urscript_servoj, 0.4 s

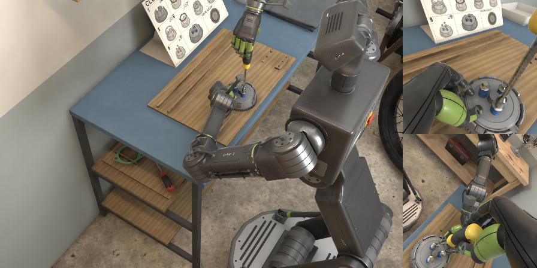R joints 104 62 -99 105 129 -71 -62, 402 -209 272, 1 0 -100, -16 99 0, 23, tips 14 26 124, 21 65 126, 4 64 125, -13 58 122, -28 60 109. L joints 52 11 -84 85 -146 35 -101, 442 -182 56, -21 -61 -76, -94 33 -1, 10, tips 19 -28 124, 17 -63 125, 7 -44 73, -10 -41 65, -21 -39 59. Torso joints 465. Base. Camera -167 980 1434, 34 -53 -78, -84 -55 1
servoj([1.8156, 1.0890, -1.7362, 1.8379, 2.2442, -1.2444, -1.0864]) # right
rq_move(193) # right
set_thumb([0.014, 0.026, 0.124]) # right
set_index([0.021, 0.065, 0.126]) # right
set_middle([0.004, 0.064, 0.125]) # right
set_ring([-0.013, 0.058, 0.122]) # right
set_little([-0.028, 0.060, 0.109]) # right
servoj([0.9054, 0.1856, -1.4596, 1.4805, -2.5563, 0.6057, -1.7642]) # left
rq_move(228) # left
set_thumb([0.019, -0.028, 0.124]) # left
set_index([0.017, -0.063, 0.125]) # left
set_middle([0.007, -0.044, 0.073]) # left
set_ring([-0.010, -0.041, 0.065]) # left
set_little([-0.021, -0.039, 0.059]) # left
set_torso([0.465])
set_base([0.000, 0.000, 0.0000])

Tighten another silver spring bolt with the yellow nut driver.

servoj([1.8177, 1.1040, -1.7389, 1.8551, 2.2291, -1.2201, -1.0447]) # right
rq_move(233) # right
set_thumb([0.018, 0.055, 0.114]) # right
set_index([0.020, 0.046, 0.120]) # right
set_middle([0.004, 0.056, 0.123]) # right
set_little([-0.028, 0.059, 0.109]) # right
servoj([0.8996, 0.1820, -1.4684, 1.4647, -2.5556, 0.6087, -1.7682]) # left
rq_move(221) # left
set_thumb([0.016, -0.027, 0.124]) # left
set_index([0.016, -0.066, 0.125]) # left
set_middle([0.007, -0.044, 0.072]) # left
set_ring([-0.010, -0.041, 0.064]) # left
set_little([-0.021, -0.039, 0.058]) # left
set_base([0.000, 0.000, -0.0001])
